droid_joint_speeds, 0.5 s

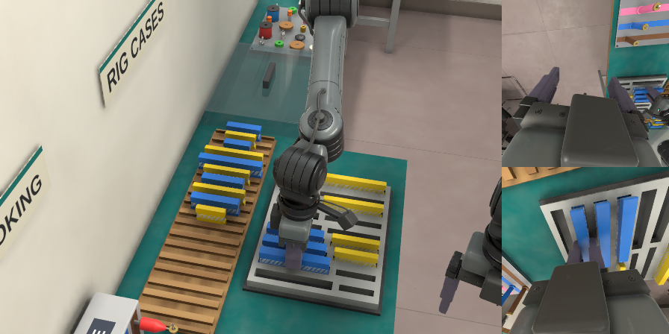R joints -11 -3 -19 82 21 -72 73, 324 -123 45, 0 0 -100, -96 -27 0, 17. L joints 3 0 -5 99 -1 -102 6, 449 209 228, 0 0 -100, 0 -100 0, 94. Torso joints 685. Base. Camera 1081 187 953, -67 -36 -65, -48 88 1

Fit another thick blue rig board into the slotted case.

[0.01, -0.01, 0.01, -0.03, -0.01, 0.02, 0.00, 0.66, 0.00, 0.00, 0.00, 0.00, 0.00, 0.00, 0.00, 0.00, 0.000, 0.000, 0.000, 0.000]
